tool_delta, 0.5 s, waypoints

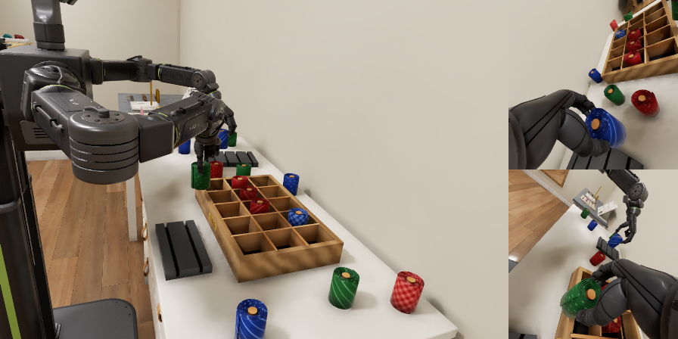R -113 333 842, 0 100 1, -3 -1 100, 46, tips 13 9 105, 21 68 105, 5 68 105, -9 36 47, -18 35 42. L -90 334 1211, -1 100 0, -92 -1 40, 46, tips 12 -10 104, 20 -69 105, 5 -68 105, -9 -35 47, -18 -35 43. Base. Camera 488, 3 36 93, 100 -9 0

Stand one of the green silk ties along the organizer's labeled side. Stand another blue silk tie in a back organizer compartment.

R398382501500499542486t502528494i498485498m500486497r500500500l500500500 L610313500501500500485t502472493i499514498m500515496r500500500l500500501 B500500500
